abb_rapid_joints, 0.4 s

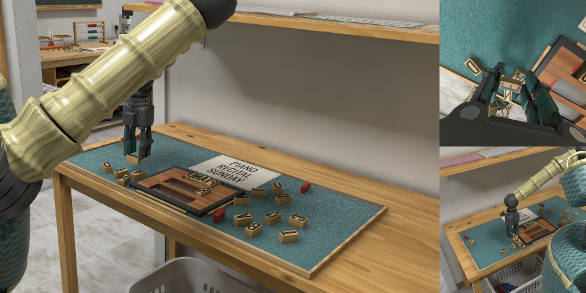R joints 130 17 55 115 -57 -56 58, 586 75 94, -2 5 -100, 31 -95 -6, 41. Torso joints 501. Camera -206 -1054 601, 67 66 -34, 71 -70 4
MoveAbsJ [130.1,16.5,55.2,115.3,-57.1,-55.9,58.3], vmax, fine, tool0;
g_MoveTo 40.9;
Set_torso [500.6];

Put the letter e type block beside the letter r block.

MoveAbsJ [125.2,28.6,57.8,115.9,-61.0,-65.3,18.5], vmax, fine, tool0;
g_MoveTo 31.0;
